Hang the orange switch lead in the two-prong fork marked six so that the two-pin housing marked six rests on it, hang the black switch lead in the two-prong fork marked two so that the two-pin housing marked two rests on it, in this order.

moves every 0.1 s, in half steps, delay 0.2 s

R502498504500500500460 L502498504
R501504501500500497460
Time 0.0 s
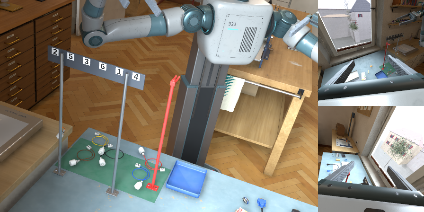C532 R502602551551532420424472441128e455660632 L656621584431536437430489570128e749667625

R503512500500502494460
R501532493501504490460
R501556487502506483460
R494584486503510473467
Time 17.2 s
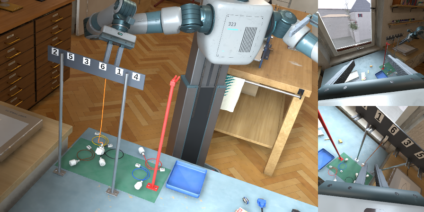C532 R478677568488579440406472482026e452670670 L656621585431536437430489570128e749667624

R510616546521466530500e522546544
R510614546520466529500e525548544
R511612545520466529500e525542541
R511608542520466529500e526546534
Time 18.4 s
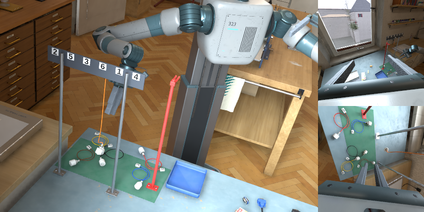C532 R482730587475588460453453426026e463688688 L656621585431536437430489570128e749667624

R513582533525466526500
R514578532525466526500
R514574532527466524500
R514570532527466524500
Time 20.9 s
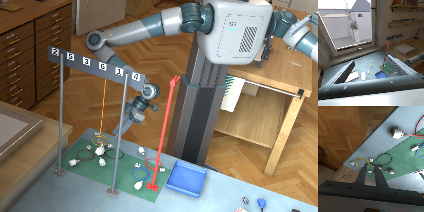C532 R490769604452587485529500404026e458684662 L656621585431536437430489570128e749667624

R492522500
R486542498500502500500
R481554497500504500500
R481556494
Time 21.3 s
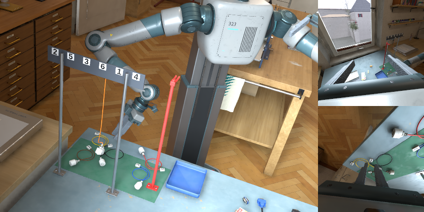C532 R489771603452587485529500404026e458685662 L656621585431536437430489570128e749667624

R483550495e507514495
R489536498e502504489
R493522502e499498486
R497510500e498498490
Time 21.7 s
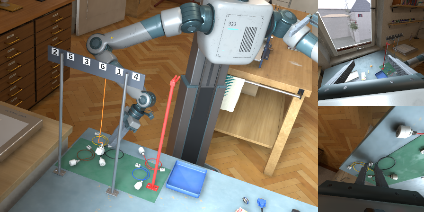C532 R486780602452587486528500404026e460688663 L656621585431536437430489570128e749667624

Re500498494
hold
R499504501500502500474
hold
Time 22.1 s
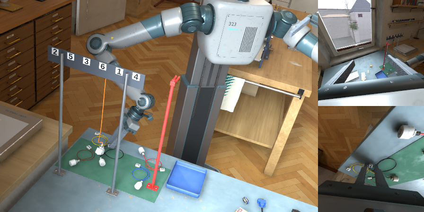C532 R486782602452586486528500404026e459688661 L656621585431536437430489570128e749667624

hold
hold
hold
hold
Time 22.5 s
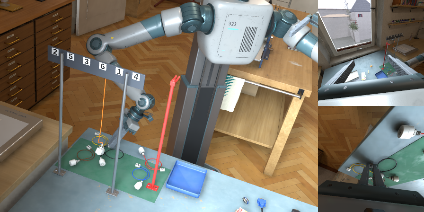C532 R486782602452586486527500404013e460688661 L656621585431536437430489570128e749667625

R499494501
R499484501
R499462499499500499500
R498440493497502497500
R497420479493508496500
R494408462488514492500
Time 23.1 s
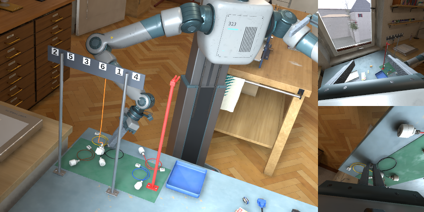C532 R486780602452587486527500404013e459686660 L656621584431536437430489570128e749667625

R490400442481522488500e476430476
R486396431477528484500e478434488
R485396427474532482500e485454508
R483396429474532482500e493480523
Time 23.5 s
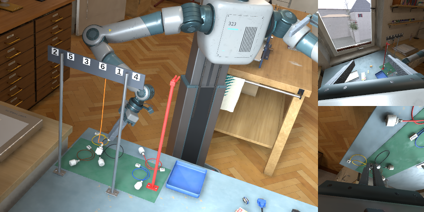C532 R485767597454588484521493402013e454675657 L656621585431536437430489570128e749667625

R482400436472534480500e500504535
R483402441472536480500
R482406449472536480500
R482408454472536480500
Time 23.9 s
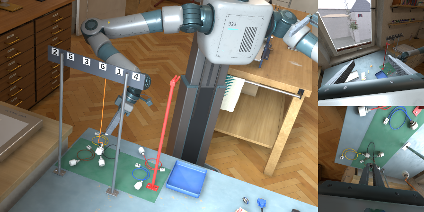C532 R482751585461590479502478402013e453670660 L656621585431536437430489570128e749667624

R482412463472536480500
R483414468472536480500
R482416475472536480500
R481418480472538480500
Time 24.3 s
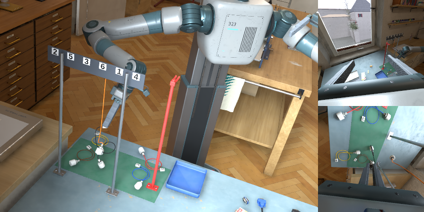C532 R479737577467590473479465409013e454675666 L656621585431536437430489570128e749667624

R479420484472538480500
R480422490473538479500
R478422494473536479500
R479424497473536479500
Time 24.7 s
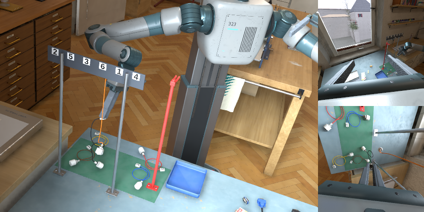C532 R476724573471589466457456421013e456680670 L656621585431536437430489570128e749667624

R476424500473536479500
R473424503473538479500
R471426506473538479500e509516508
R469424507472536477500e501498517
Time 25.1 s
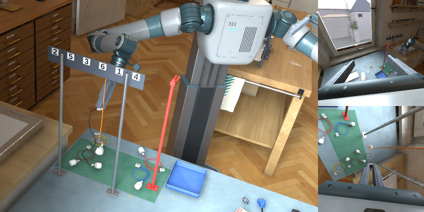C532 R473712572474587458438452439013e459686672 L656621585431536437430489570128e749667624

R468426509472536477500e500496518
R467424510472536477500
R465422509470536476500e506510508
R464422510470536476500e501498514
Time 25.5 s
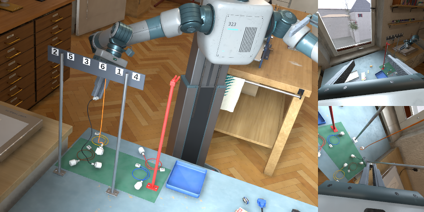C532 R467699573475583450419454463013e460688675 L656621585431536437430489570128e749667624

R459422509470534476500e501496514
R458422511470534476500
R455420508470532476500
R454418507469532475500
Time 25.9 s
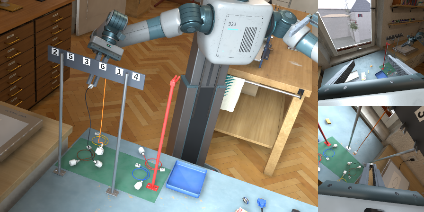C532 R462689574476578443410460484013e461689677 L656621584431536437430489570128e749667624

R451418504469532475500
R448416501469530475500
R446414500469530475500
R443412497469528475500
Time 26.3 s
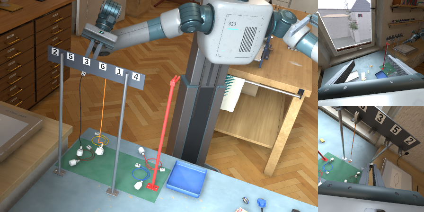C532 R454676575475571435404473506013e462691675 L656621585431536437430489570128e749667625

R445416496470526476500
R449424494472524480500
R461440495478518486500
R473456497484514488500
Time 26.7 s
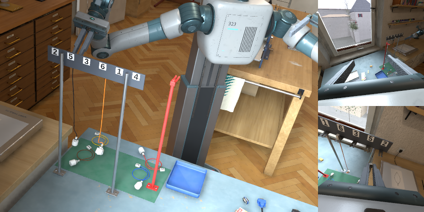C532 R444661574474563426404491526013e461690668 L656621585431536437430489570128e749667625

R484472499
hold
hold
hold
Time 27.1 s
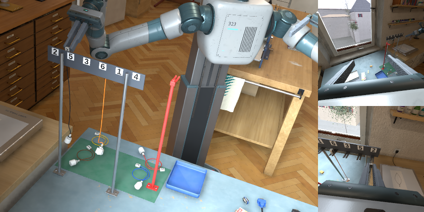C532 R440655573473558423406499533013e460690666 L656621584431536437430489570128e749667625

R503496503499500501500
hold
hold
hold
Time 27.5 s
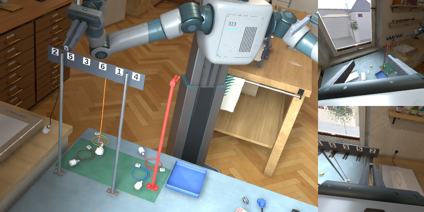C532 R439655573472558423406500534013e460690666 L656621585431536437430489570128e749667625

hold
hold
hold
hold
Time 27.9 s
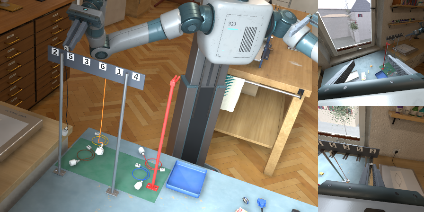C532 R439654573472557423406500534013e460690666 L656621585431536437430489570128e749667625

hold
hold
hold
hold
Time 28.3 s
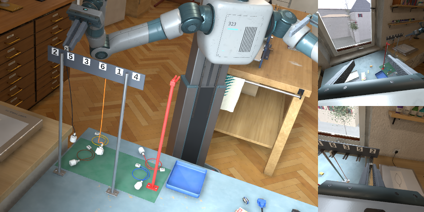C532 R439654573472557423406500534013e460690666 L656621585431536437430489570128e749667625

hold
hold
hold
hold
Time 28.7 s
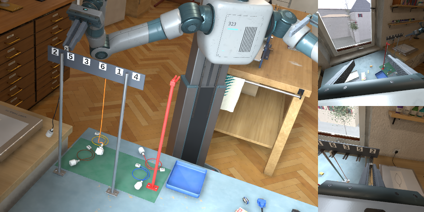C532 R439654573472557423406500534013e460690666 L656621585431536437430489570128e749667625

hold
hold
hold
hold
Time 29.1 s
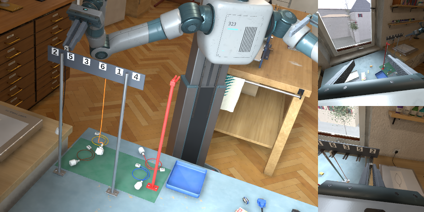C532 R439654573472557423406500534013e460690666 L656621585431536437430489570128e749667625

hold
hold
hold
hold
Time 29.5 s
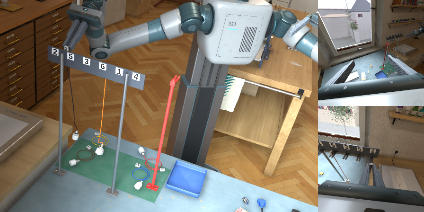C532 R439654573472557423406500534013e460690666 L656621585431536437430489570128e749667625

hold
hold
hold
hold
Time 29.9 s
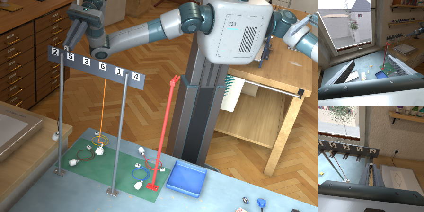C532 R439654573472557423406500534013e460690666 L656621585431536437430489570128e749667625

hold
hold
R500498503
R499498499
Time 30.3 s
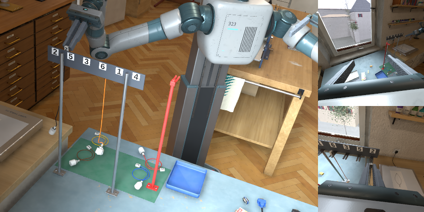C532 R439654573472557423406500534013e460690666 L656621585431536437430489570128e749667625

R497498492
R493498481
R491498471
R490498467
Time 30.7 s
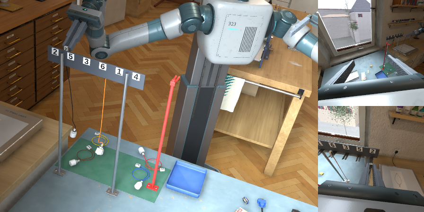C532 R439655572472557423406500534013e460690666 L656621585431536437430489570128e749667625

R490500467
R491500471
R492500474
R493502481
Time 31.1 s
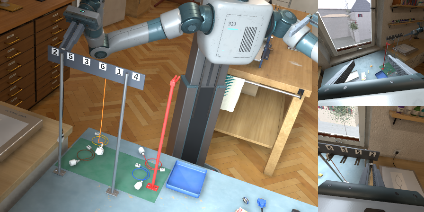C532 R437655567472557423406500534013e459688664 L656621584431536437430489570128e749667625

R496502486
R498504493
R500504500500500500515
hold
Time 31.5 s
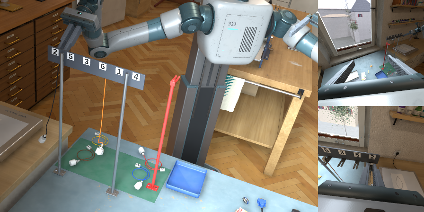C532 R436656563472557423406500534013e459687662 L656621585431536437430489570128e749667625

hold
hold
hold
hold
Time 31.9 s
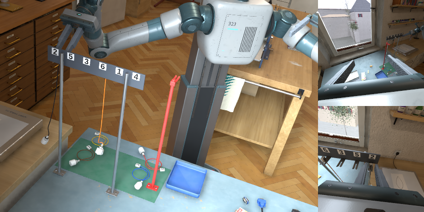C532 R435657562472557423406500534028e459687662 L656621585431536437430489570128e749667625

hold
hold
R503496503
hold
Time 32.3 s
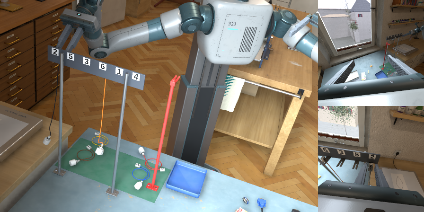C532 R435657562472557423406500534028e459687663 L656621585431536437430489570128e749667625

hold
R503492508
R505486515
R510476528
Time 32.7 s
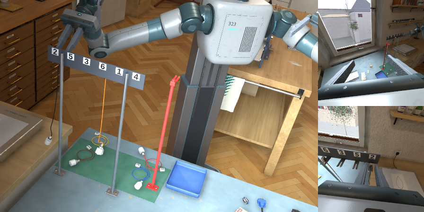C532 R436656562472557423406500534028e459687662 L656621585431536437430489570128e749667625

R515466540
R521458557e493488507
R526452572e490480523
R528454582e488472546
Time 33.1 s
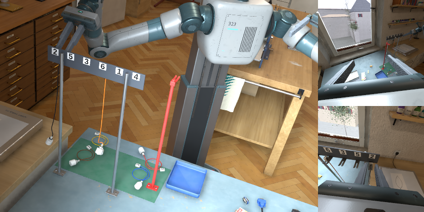C532 R437654565472557423406500534028e459687663 L656621584431536437430489570128e749667625

R530460581e488468562
R523472567e490472561
R518480549e493478547
R511488529e496484529
